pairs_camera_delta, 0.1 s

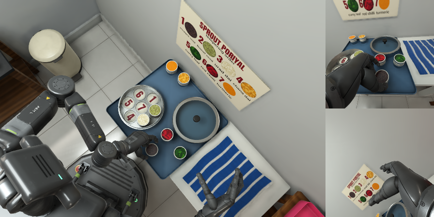R 174 206 738, -13 -99 10, 97 -15 -20, 96, tips 15 -12 123, 21 106 124, 4 106 125, -13 107 122, -28 104 102. L -48 165 966, 44 46 77, -53 83 -20, 40, tips 15 -9 124, 15 -84 126, 6 -43 74, -10 -40 66, -21 -39 59. Camera 1064, 1 -23 -97

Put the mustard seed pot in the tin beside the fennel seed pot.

R: position x=+0 y=+0 z=+0 | L: position x=+0 y=+5 z=+20 rotation rx=+0.1 ry=+0.1 rz=+0.4 grip=+4 thumb thumb_x=+0 thumb_y=+2 thumb_z=+0 index index_x=+0 index_y=-2 index_z=+0 middle middle_x=+0 middle_y=+0 middle_z=+0 ring ring_x=+0 ring_y=+0 ring_z=+0 little little_x=+0 little_y=+0 little_z=-1
